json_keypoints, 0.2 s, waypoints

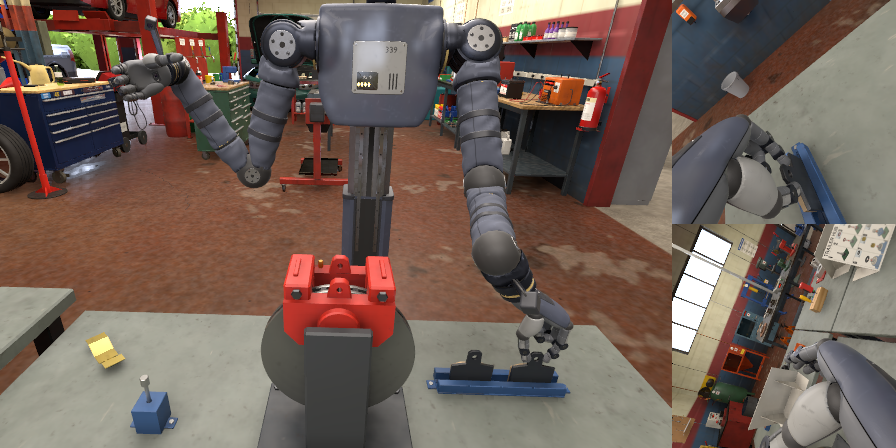R 323 -448 538, 76 64 13, 65 -72 -24, 96, tips 15 -12 123, 21 106 124, 4 106 125, -13 107 122, -28 104 102. L 545 287 81, 0 0 -100, 3 -100 0, 10, tips 15 -29 124, 15 -64 125, 6 -44 69, -10 -40 61, -21 -40 56. Base. Camera 1110 -53 568, -92 -4 -40, -5 100 2
{"right": {"points": [231.6, -524.4, 522.7, 285.5, -406.2, 552.3, 360.4, -490.1, 523.9], "thumb": [14.9, -12.0, 123.1], "index": [21.1, 105.6, 124.2], "middle": [3.9, 106.3, 125.3], "ring": [-12.6, 106.7, 121.6], "little": [-28.2, 104.4, 102.2]}, "left": {"points": [545.2, 287.9, 201.3, 545.4, 272.6, 81.3, 544.6, 302.3, 81.2], "thumb": [15.2, -29.2, 124.3], "index": [15.3, -64.2, 125.1], "middle": [6.3, -43.7, 69.0], "ring": [-9.6, -40.3, 61.1], "little": [-20.7, -39.5, 55.8]}, "base": [0.0, 0.0, 0.000]}

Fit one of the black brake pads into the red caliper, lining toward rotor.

{"right": {"points": [231.3, -524.3, 522.8, 285.2, -406.0, 552.3, 360.1, -490.0, 524.0]}, "left": {"points": [545.3, 287.7, 217.3, 545.4, 277.4, 97.3, 544.9, 297.4, 97.3], "thumb": [15.3, -38.4, 121.7], "index": [16.5, -55.3, 122.8], "middle": [6.3, -43.6, 66.6], "ring": [-9.7, -40.3, 59.3], "little": [-20.8, -39.6, 54.0]}, "base": [-0.1, 0.0, 0.000]}
